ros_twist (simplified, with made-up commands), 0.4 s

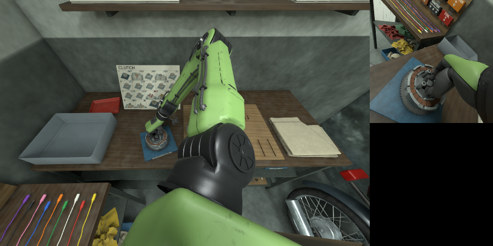R 381 -343 75, 0 0 -100, 70 71 0, 15, tips 15 26 124, 16 67 126, 7 44 66, -10 42 58. Base. Head -66 52. Camera 81 -69 672, 25 -56 -79, -91 -41 0

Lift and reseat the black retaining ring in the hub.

twist: {linear: {x: 0.000, y: 0.000, z: 0.000}, angular: {x: 0.00, y: 0.00, z: 0.00}}
gripper: {position: 0.019}
thumb: {thumb_x: -0.001, thumb_y: -0.022, thumb_z: 0.003}
index: {index_x: -0.001, index_y: 0.021, index_z: 0.003}
middle: {middle_x: 0.000, middle_y: 0.000, middle_z: 0.000}
ring: {ring_x: 0.000, ring_y: 0.000, ring_z: 0.003}
cmd_vel: {linear: {x: 0.000, y: 0.000}, angular: {z: 0.000}}
head: {pan: 0.00, tilt: 0.00}
